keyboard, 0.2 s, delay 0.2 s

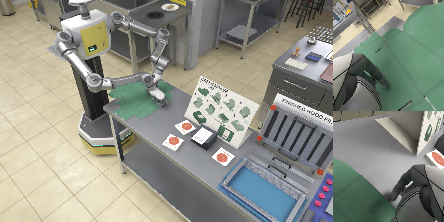R -56 1237 1406, -9 99 12, 87 14 -48, 29, tips 14 19 122, 17 82 123, 7 47 80, -11 43 71. L -118 1227 1545, 0 100 -1, 70 1 72, 46, tips 12 -7 133, 16 -92 135, 6 -47 80, -11 -43 71. Base. Camera 1245, 0 68 73, 100 1 0

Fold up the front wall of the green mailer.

R> a5 w4 L> index 0 -1 -1
